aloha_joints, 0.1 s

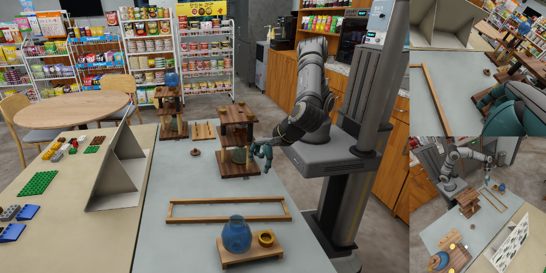R joints -37 28 24 91 -47 84 146, 393 286 192, 20 8 -98, 39 -92 0, 38, tips 13 5 104, 13 73 105, 5 37 62. Torso joints 504. Base. Camera 602 885 615, -7 -89 -46, -99 11 -5
[-0.650, 0.487, 0.421, 1.593, -0.820, 1.465, 2.546, 0.47, 0.013, 0.005, 0.104, 0.013, 0.073, 0.105, 0.005, 0.037, 0.062, 0.504, 0.000, 0.000, 0.000]

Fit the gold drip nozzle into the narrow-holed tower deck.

[-0.731, 0.635, 0.419, 1.522, -0.952, 1.339, 2.537, 0.47, 0.013, 0.005, 0.104, 0.012, 0.074, 0.105, 0.005, 0.037, 0.061, 0.504, 0.000, 0.000, 0.000]
